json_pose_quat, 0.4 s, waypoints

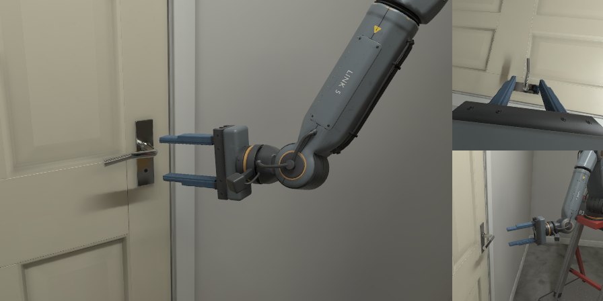R 776 55 1034, 93 -34 -12, 10 -8 99, 64. Camera 520 936 1330, 15 -94 -29, -99 -17 2
{"arm": {"position": [0.776, 0.055, 1.034], "rotation": [0.536, 0.622, 0.417, 0.390], "gripper": 0.064}}

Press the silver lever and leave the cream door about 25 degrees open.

{"arm": {"position": [0.803, 0.071, 1.029], "rotation": [0.566, 0.560, 0.443, 0.413]}}
